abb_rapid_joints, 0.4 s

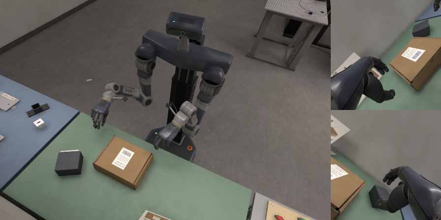R joints 7 7 24 122 42 -65 -35, 503 -271 181, 63 11 -77, 75 13 64, 49, tips 15 14 124, 23 79 125, 6 79 125, -10 40 66, -21 39 59. L joints -11 30 -1 126 8 -103 -3, 463 92 202, 24 -9 -97, -91 33 -26, 50, tips 15 -14 124, 23 -79 125, 6 -80 125, -10 -40 66, -22 -39 60. Torso joints 593. Base. Camera 1011 306 1174, -61 -23 -76, -43 90 7
T_ROB_R: MoveAbsJ [6.5,7.4,23.5,122.2,42.4,-65.0,-34.9], vmax, fine, tool0;
T_ROB_R: g_MoveTo 49.4;
T_ROB_R: Set_thumb [14.6,14.5,124.5];
T_ROB_R: Set_index [23.4,78.8,125.2];
T_ROB_R: Set_middle [6.0,79.0,125.5];
T_ROB_R: Set_ring [-10.1,39.9,66.0];
T_ROB_R: Set_little [-21.4,39.3,59.2];
T_ROB_L: MoveAbsJ [-10.5,29.5,-0.9,125.8,7.7,-103.3,-3.3], vmax, fine, tool0;
T_ROB_L: g_MoveTo 50.2;
T_ROB_L: Set_thumb [15.2,-14.2,124.4];
T_ROB_L: Set_index [23.4,-79.2,125.1];
T_ROB_L: Set_middle [6.2,-79.6,124.9];
T_ROB_L: Set_ring [-9.9,-40.3,65.7];
T_ROB_L: Set_little [-21.6,-38.9,59.6];
Set_torso [593.0];
Set_base [0.0,0.0,0.0];

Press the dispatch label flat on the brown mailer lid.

Stop;
